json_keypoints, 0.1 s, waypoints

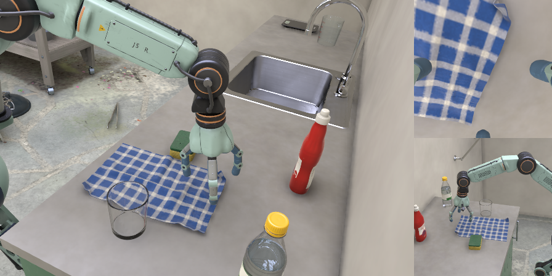R 596 191 977, 14 2 -99, 99 -10 14, 109, tips 0 -66 147, 53 31 147, -52 30 147. Camera 759 -344 1469, -28 78 -56, 91 40 11
{"arm": {"points": [578.9, 188.4, 1096.1, 532.3, 197.7, 968.5, 659.3, 185.0, 986.2], "thumb": [0.0, -65.8, 146.9], "index": [53.0, 30.6, 146.8], "middle": [-52.1, 30.2, 146.6]}}

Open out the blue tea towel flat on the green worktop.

{"arm": {"points": [548.4, 241.7, 1101.8, 516.3, 222.1, 976.4, 617.1, 247.1, 990.6], "thumb": [0.0, -56.3, 147.0], "index": [40.2, 23.0, 146.8], "middle": [-39.2, 22.5, 146.6]}}
